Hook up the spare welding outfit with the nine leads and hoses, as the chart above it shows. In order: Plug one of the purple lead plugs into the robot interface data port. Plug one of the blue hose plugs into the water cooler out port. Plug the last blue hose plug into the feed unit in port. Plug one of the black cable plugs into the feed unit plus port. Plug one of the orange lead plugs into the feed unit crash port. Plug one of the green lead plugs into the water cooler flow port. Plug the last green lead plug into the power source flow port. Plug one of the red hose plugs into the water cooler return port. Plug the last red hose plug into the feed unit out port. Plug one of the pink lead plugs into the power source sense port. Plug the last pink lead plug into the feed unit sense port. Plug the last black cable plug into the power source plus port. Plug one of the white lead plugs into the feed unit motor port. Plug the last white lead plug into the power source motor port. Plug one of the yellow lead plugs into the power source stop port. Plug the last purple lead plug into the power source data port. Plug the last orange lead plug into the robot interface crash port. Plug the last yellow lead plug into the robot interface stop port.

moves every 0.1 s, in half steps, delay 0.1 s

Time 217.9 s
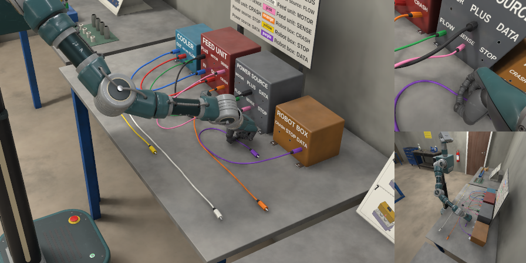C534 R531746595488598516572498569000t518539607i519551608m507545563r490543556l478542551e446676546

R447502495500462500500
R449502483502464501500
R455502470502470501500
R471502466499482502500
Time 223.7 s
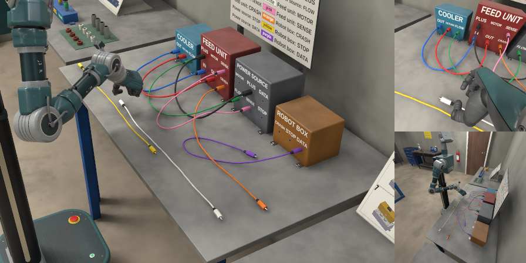C534 R437732645475590535587506548014t517526607i517567608m506544574r490540566l479539560e391696542

R481540515502504501500
R495526503
hold
hold
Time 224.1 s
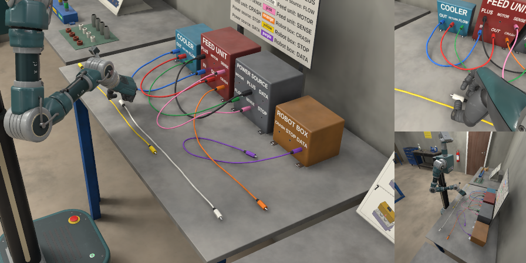C534 R434737647475590536588506546014t517526607i517567608m506544574r490540566l479539560e387697544

hold
hold
hold
R502500501
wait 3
R498516501
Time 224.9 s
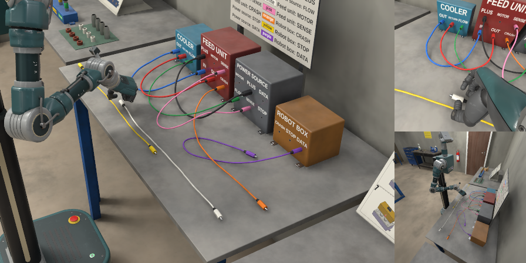C534 R435737647475590536588506547014t517526607i517567608m506544574r490540566l479539560e387697544

R499530502500498500500
R499534502
R500532500498498501500
R498526499
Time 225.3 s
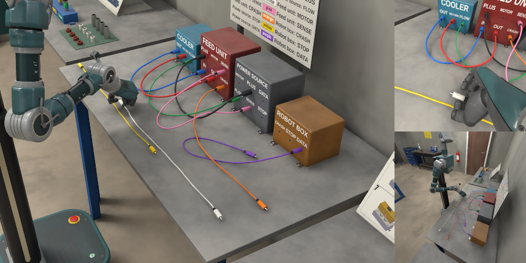C534 R435742647475590536588506547014t517526607i517567608m506544574r490540566l479539560e388697544

R500518500
hold
R498506501
hold
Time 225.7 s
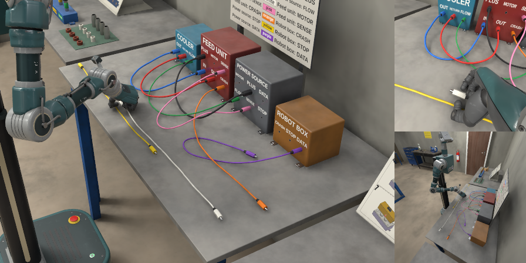C534 R435746647474590535588507548014t518526607i517567608m506544574r490540566l479539560e388697544

Rt500501499
Ri500501500
Rt499502499
Ri500501501
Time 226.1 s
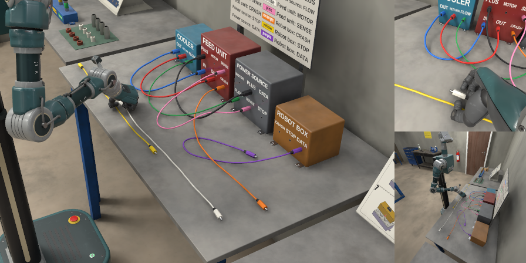C534 R435746647474590535588507548014t518526606i517566607m506544574r490540566l479539560e388697544

Rt499501500
hold
hold
Ri499501501
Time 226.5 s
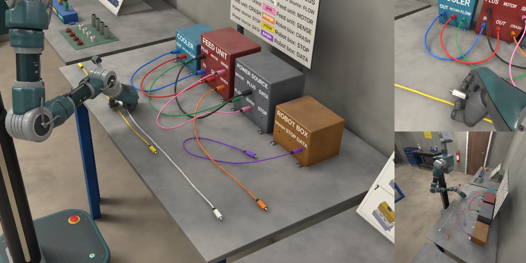C534 R435746647474590535588507548013t518527606i518567607m506544574r490540566l479539560e388697544

Rt500503501i500498501
Rt500505501i500496501
Rt500505500
Rt500500499i501495500
Ri501495500
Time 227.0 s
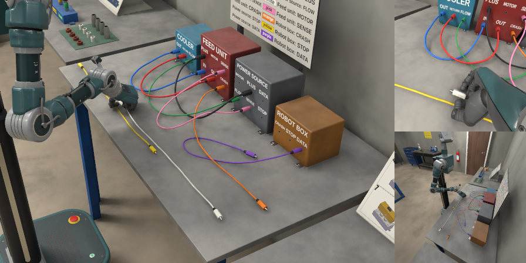C534 R435746647474590535588507548011t518528607i518564608m506544574r490540566l479539560e388697544

Rt500499500i501495500
Ri500495500
Ri500495500
Ri500495500
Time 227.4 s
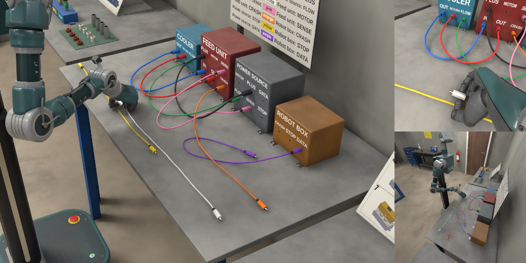C534 R435746647474590535588507548009t518527606i519558608m506544574r490540566l479539560e388697544

Ri501495500
Ri501495500
Ri500499500
Rt500511497i501491494m500500498r500500499l500500499
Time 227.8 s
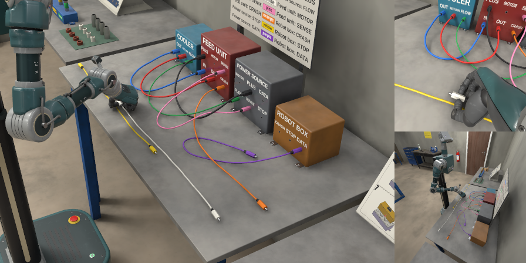C534 R435746647474590535588507548006t518527606i519553608m506544574r490540566l479539560e388697544

Rt502520491i504484487m500500497r500500497l501500497
Rt503526487i505479483m500500497
Rt503525485i505477481m500500497r500500497
Rt502524485m500500497r500500497l501500498
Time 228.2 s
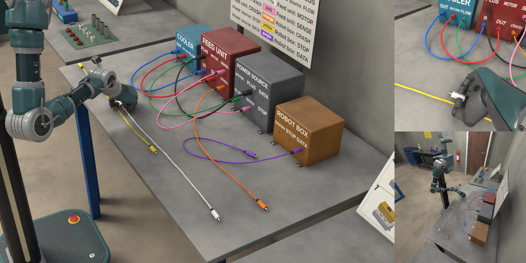C534 R435746647474590535587507548003t518531607i519554608m506544572r490540563l479539557e388697544

Rm500500497l501500498
Rm500500497r500500497l500500498
Rt502523484m500500497r500500497l500500498
R500504500
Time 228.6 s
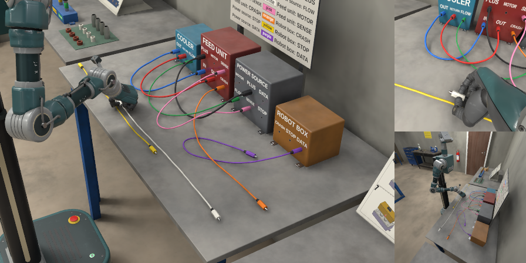C534 R435746647474590535588507548001t519533607i519554609m506544568r490540560l479539555e388697544

R500492500m500500497r500501497l500501498
R504474501500502500500
R517452505500514500500
R533438510500526500500m500501498r500501499l500501499
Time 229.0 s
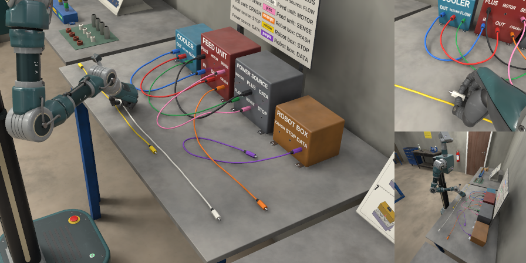C534 R435743647474590535588507547001t519533607i519555610m506544565r490541557l479540552e388697544

R548440514498538499500
R559446518498544499500e483522570
R561456518498548499500i506475479r499501499l500501499e508520565
R564462517499548498500e531516555
